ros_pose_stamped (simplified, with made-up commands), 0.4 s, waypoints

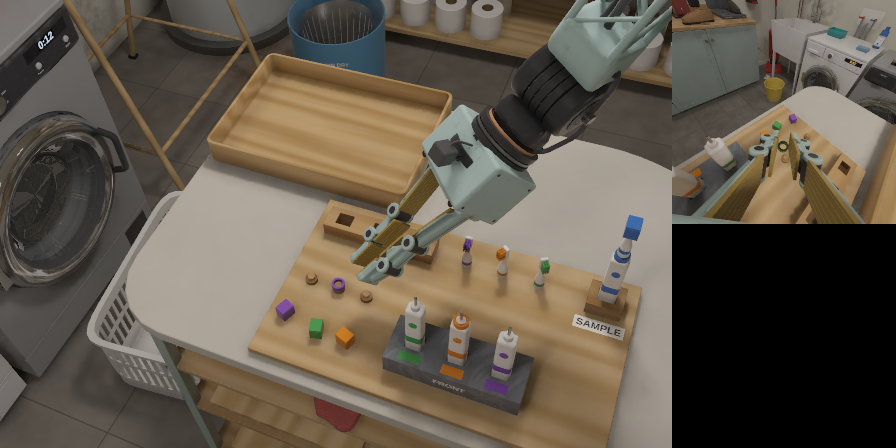R 883 173 997, 55 45 -71, 64 -77 1, 19. Camera 629 723 1839, 30 -55 -78, -91 -40 -8
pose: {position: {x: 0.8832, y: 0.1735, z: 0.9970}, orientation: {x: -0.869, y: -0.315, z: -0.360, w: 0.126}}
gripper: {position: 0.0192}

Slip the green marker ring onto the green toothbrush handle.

pose: {position: {x: 0.8359, y: 0.2050, z: 1.0638}, orientation: {x: -0.869, y: -0.317, z: -0.359, w: 0.127}}
gripper: {position: 0.0136}
